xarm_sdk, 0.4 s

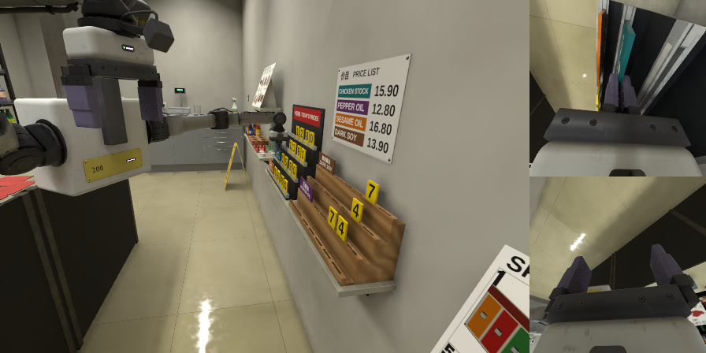R 519 -294 420, 0 0 -100, 0 -100 0, 94. L 394 775 154, 0 0 -100, 85 53 0, 5. Base. Camera 849 -563 454, -35 88 -31, 93 38 2
right.set_servo_cartesian([518.7, -294.1, 420.5, -180.0, 0.0, 0.0])
right.set_gripper_position(850)
left.set_servo_cartesian([394.1, 774.9, 154.4, 179.9, 0.1, 122.0])
left.set_gripper_position(41)
base.move(0.0, 0.0, 0.0)

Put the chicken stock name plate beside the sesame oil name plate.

left.set_servo_cartesian([394.0, 775.0, 154.4, 179.9, 0.1, 121.9])
left.set_gripper_position(186)
base.move(0.1, -0.2, 0.0)
